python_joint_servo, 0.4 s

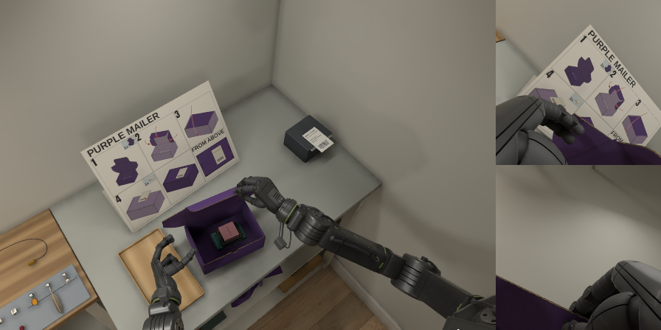R joints 31 17 -39 101 -16 -25 60, 627 3 245, 71 51 -49, 55 4 83, 0, tips 14 36 104, 18 45 106, 4 44 104, -10 42 101, -23 43 91. L joints 10 30 -7 109 51 -36 84, 584 189 208, 45 -89 -7, -85 -45 26, 60, tips 12 -3 105, 20 -76 105, 5 -75 105, -8 -34 56, -18 -33 50. Torso joints 761. Base. Camera 202 247 1101, 47 -30 -83, -50 -86 2
right.servo_j([0.542, 0.303, -0.680, 1.758, -0.281, -0.429, 1.054])
right.gripper.move(0.000)
right.move_thumb(0.014, 0.036, 0.104)
right.move_index(0.018, 0.045, 0.106)
right.move_middle(0.004, 0.044, 0.104)
right.move_ring(-0.010, 0.042, 0.101)
right.move_little(-0.023, 0.043, 0.091)
left.servo_j([0.182, 0.530, -0.120, 1.898, 0.887, -0.634, 1.462])
left.gripper.move(0.060)
left.move_thumb(0.012, -0.003, 0.105)
left.move_index(0.020, -0.076, 0.105)
left.move_middle(0.005, -0.075, 0.105)
left.move_ring(-0.008, -0.034, 0.056)
left.move_little(-0.018, -0.033, 0.050)
torso.move(0.761)
base.move(0.000, 0.000, 0.000)

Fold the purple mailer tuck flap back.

right.servo_j([0.281, -0.023, -0.286, 1.477, -0.693, 0.385, 0.766])
right.move_thumb(0.016, 0.064, 0.088)
right.move_index(0.015, 0.022, 0.094)
right.move_middle(0.004, 0.037, 0.100)
right.move_ring(-0.010, 0.039, 0.100)
left.servo_j([0.185, 0.529, -0.120, 1.897, 0.886, -0.637, 1.464])
left.gripper.move(0.061)
left.move_middle(0.005, -0.076, 0.105)
left.move_little(-0.017, -0.033, 0.049)
